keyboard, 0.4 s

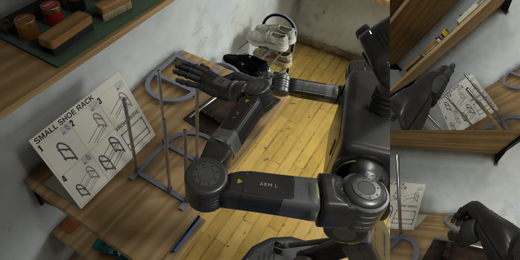R 111 1009 1158, -75 65 -11, -54 -51 67, 20, tips 15 29 124, 21 65 126, 4 65 126, -13 65 121, -27 68 109. L 14 784 892, -47 82 32, 67 57 -47, 30, tips 56 -104 74, 27 -144 96, 5 -154 102, -18 -145 98, -40 -121 88. Base. Camera 1170, 0 73 69, 100 0 0

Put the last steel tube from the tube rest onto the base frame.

R> d9 f23 w49 i12 e2 l11 L> x1
